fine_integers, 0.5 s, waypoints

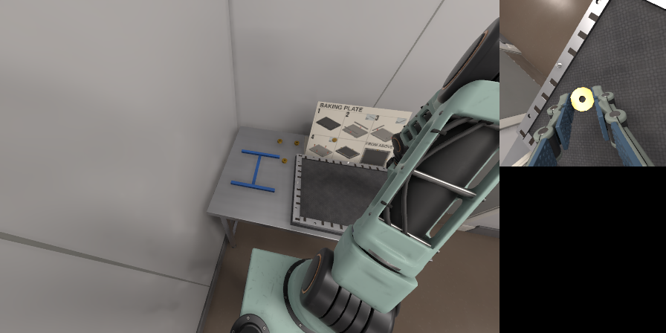R 442 -369 136, 1 -49 -87, -74 58 -34, 27. Base. Head 12 52. Camera -7 150 715, 60 13 -79, 21 -98 0
44218,-36881,13564,11601,-26184,6983,2697,0,0,0,2104,9082

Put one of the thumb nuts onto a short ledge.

44853,-45879,12587,20458,-19608,6156,0,9,9,1,2097,9077
